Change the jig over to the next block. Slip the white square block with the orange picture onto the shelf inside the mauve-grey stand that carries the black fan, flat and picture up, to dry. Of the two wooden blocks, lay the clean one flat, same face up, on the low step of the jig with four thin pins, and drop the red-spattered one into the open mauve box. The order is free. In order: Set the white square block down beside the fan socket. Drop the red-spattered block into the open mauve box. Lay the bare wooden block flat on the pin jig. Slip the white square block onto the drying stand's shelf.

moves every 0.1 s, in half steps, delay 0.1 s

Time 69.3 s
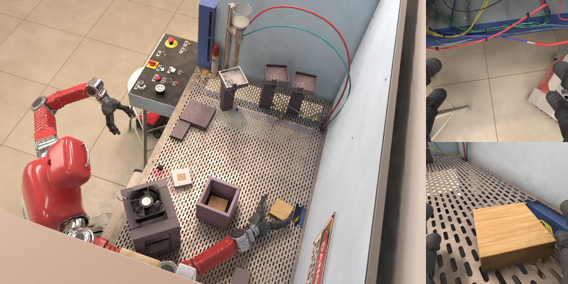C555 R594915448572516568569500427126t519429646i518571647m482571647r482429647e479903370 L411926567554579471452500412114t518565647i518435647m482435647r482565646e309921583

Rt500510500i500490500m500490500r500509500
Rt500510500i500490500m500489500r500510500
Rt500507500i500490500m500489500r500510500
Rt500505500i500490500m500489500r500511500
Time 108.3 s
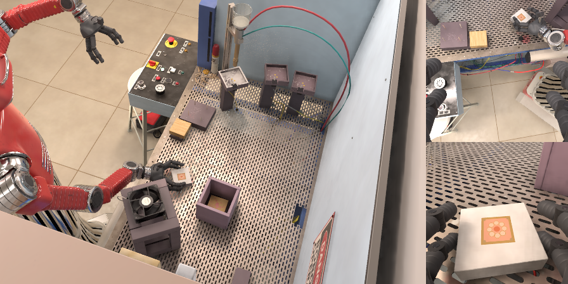C555 R487916487593534513514500401080t519453647i518549647m482551646r482450646e405845421 L411802567554579471452500412114t518565647i518435647m482435647r482565646e304787580

Rt500506500i500480499m500478499r500521499
Rt500520498i500464493m500460493r500539493
Rt500526497i500461490m500453490r500546490
Rt500492500i500515501m500496500r500504500
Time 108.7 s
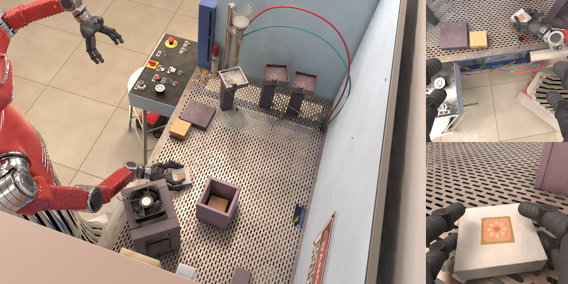C555 R487916487593534513514500401041t519465646i518522643m482548646r482452646e405845421 L411802567554579471452500412114t518565647i518435647m482435647r482565646e304787580

Rt500484501i500530505r500503500
hold
Rm500494501r500505501
Rr500506501
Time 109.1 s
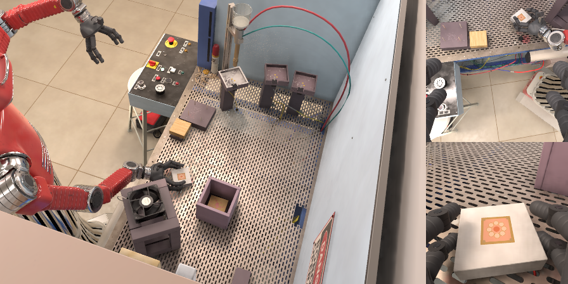C555 R487916487593534513514500401073t519455646i518543647m482550646r482450646e405845421 L411802567554579471452500412114t518565647i518435647m482435647r482565646e304787580

Rm500493500r500507500
Rm500492500r500508500
R500494500r500509500
R498486505m500491500
R494478513499502502500m500490500r500510500
